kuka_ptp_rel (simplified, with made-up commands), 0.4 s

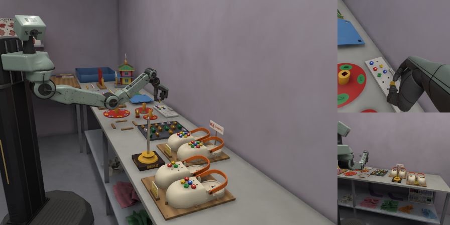R joints -41 65 58 8 -87 -11, 661 563 102, 1 0 -100, 59 81 0, 6, tips 22 37 129, 24 71 131, 8 53 78, -13 51 69. Torso joints 393. Base. Camera 883 -1312 667, -8 94 -33, 99 9 4

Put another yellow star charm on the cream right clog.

PTP_REL {A1 3.52, A2 3.39, A3 0.29, A4 11.19, A5 -7.59, A6 -14.80}
GRIP(0.0)
